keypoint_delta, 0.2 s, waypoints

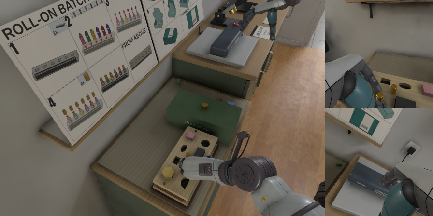R 426 499 989, -3 100 2, -78 -4 63, 119, tips 21 -14 152, 30 130 154, 6 130 155. L 88 690 411, -4 86 51, 100 2 4, 9, tips 22 -38 152, 24 -78 154, 9 -56 78. Camera 783, -1 70 71, 100 2 0

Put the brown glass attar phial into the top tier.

R500500500t500500500i500500500m500500500 L500497500511501501490501500t498510501i499494500m500501505
